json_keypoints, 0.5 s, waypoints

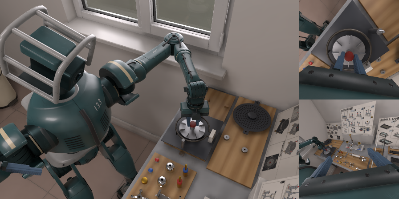R 315 -243 458, 56 68 -47, 73 -67 -10, 110. L 296 382 104, 0 1 -100, 68 73 0, 27. Base. Camera 672 -185 994, -51 45 -74, 70 71 -6
{"right": {"points": [247.7, -325.0, 514.2, 267.6, -199.5, 464.2, 362.9, -287.1, 451.6]}, "left": {"points": [296.2, 381.1, 224.0, 311.5, 399.1, 104.0, 279.8, 364.8, 103.9]}, "base": [0.0, 0.0, 0.000]}

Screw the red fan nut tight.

{"right": {"points": [247.9, -325.3, 514.1, 267.9, -199.8, 464.2, 363.2, -287.4, 451.5]}, "left": {"points": [296.7, 379.1, 223.8, 314.1, 374.9, 103.6, 277.9, 385.5, 104.0]}, "base": [-0.1, -0.1, 0.000]}
